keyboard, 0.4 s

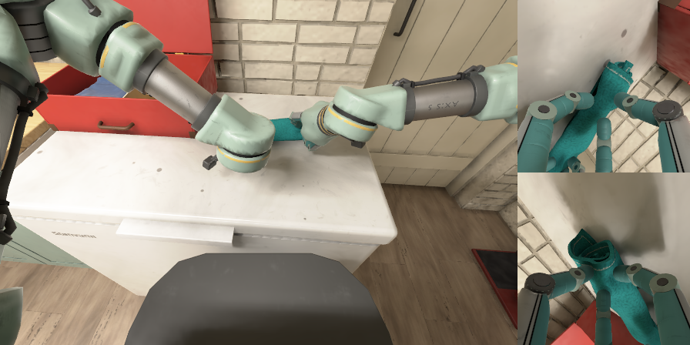R 124 356 472, -11 67 73, -83 34 -44, 27, tips 0 -22 147, 18 11 146, -19 10 147. L -34 354 438, -6 60 80, -90 -37 22, 28, tips 0 22 147, 19 -11 146, -20 -11 147. Base. Head 0 48. Camera 401, 0 75 67, 100 0 0

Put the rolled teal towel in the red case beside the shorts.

R> a1 r1 w1 L> d1 r1 w3 x1
